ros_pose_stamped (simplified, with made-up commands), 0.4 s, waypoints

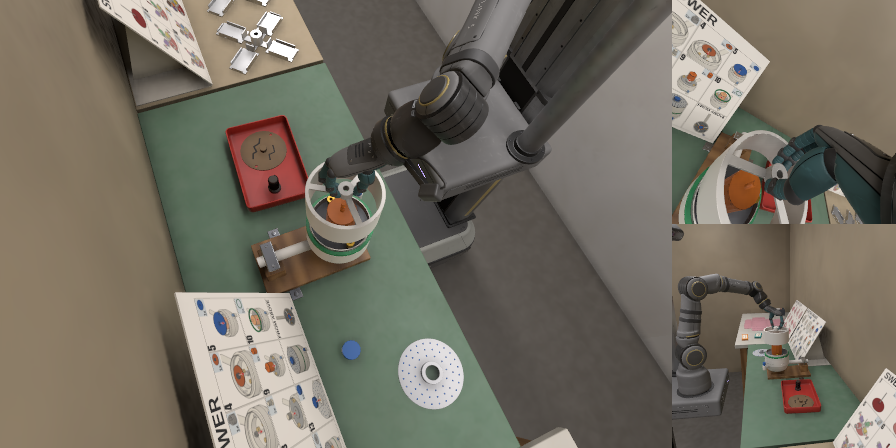R 429 207 265, 0 0 -100, 92 -40 0, 17, tips 13 23 105, 19 52 106, 5 54 106. Base. Camera 575 450 804, -19 -33 -92, -93 37 5
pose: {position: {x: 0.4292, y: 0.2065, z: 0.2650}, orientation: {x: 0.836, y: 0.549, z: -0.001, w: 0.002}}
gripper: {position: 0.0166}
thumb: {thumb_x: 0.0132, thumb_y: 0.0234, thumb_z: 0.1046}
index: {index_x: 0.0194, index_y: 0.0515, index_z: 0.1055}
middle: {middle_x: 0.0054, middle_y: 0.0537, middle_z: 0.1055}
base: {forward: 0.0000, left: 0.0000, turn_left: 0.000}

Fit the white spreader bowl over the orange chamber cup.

pose: {position: {x: 0.4290, y: 0.2070, z: 0.2344}, orientation: {x: 0.834, y: 0.551, z: -0.002, w: 0.000}}
gripper: {position: 0.0022}
thumb: {thumb_x: 0.0150, thumb_y: 0.0434, thumb_z: 0.0982}
index: {index_x: 0.0179, index_y: 0.0418, index_z: 0.1023}
middle: {middle_x: 0.0049, middle_y: 0.0430, middle_z: 0.1012}
base: {forward: 0.0003, left: -0.0003, turn_left: 0.000}
